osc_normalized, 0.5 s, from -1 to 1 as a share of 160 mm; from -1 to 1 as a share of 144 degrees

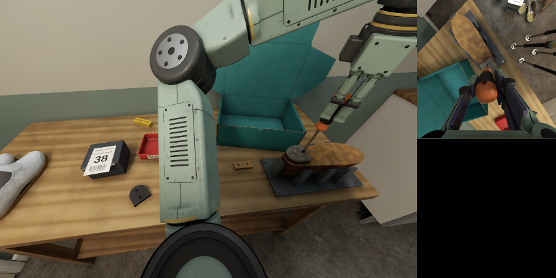R 506 -316 299, 2 -3 -100, -82 57 -3, 32. Base. Head -4 46. Camera 236 -5 499, 69 -5 -72, -7 -100 0

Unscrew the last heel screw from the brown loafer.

[0.012, 0.011, 0.003, -0.010, 0.008, 0.436, 0.61, 0.000, 0.000, 0.000, 0.000, 0.000]
